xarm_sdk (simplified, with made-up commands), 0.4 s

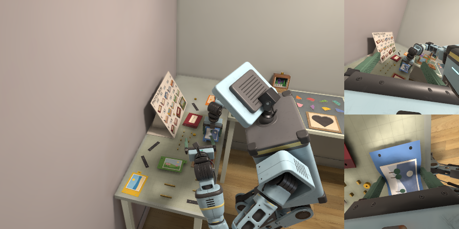R 326 -349 28, 0 0 -100, -99 11 0, 94. L 411 57 340, 14 -99 -7, -98 -15 12, 110. Base. Camera 418 1006 1222, 10 -78 -61, -99 -13 0
right.set_servo_cartesian([325.7, -348.5, 27.8, 179.9, -0.1, -96.6])
right.set_gripper_position(728)
left.set_servo_cartesian([410.8, 57.3, 339.6, 121.1, -82.0, -22.8])
left.set_gripper_position(850)
base.move(0.0, 0.0, 0.0)

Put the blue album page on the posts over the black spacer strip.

right.set_servo_cartesian([325.7, -348.6, 30.2, 180.0, -0.1, -96.5])
right.set_gripper_position(751)
